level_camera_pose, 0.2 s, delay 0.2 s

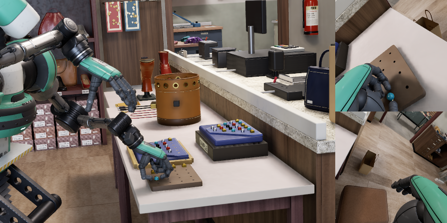R -163 262 1408, 0 100 0, 99 0 -16, 96, tips 15 -12 123, 21 106 124, 4 106 125, -13 107 122, -28 104 102. L -69 574 1732, 0 100 -1, -99 0 -17, 12, tips 17 -28 106, 18 -66 108, 6 -44 74, -10 -41 66, -22 -39 59. Camera 590, -1 20 98, 100 6 0
R459566602500600500599500484096t500500500i500500500m500500500r500500500l500500500 L483644683500600499401500483012t500500500i500500500m500500500r500500500l500500500

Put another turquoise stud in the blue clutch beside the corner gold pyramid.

L483644683500600499401500483005t500496500i500505500l500500499
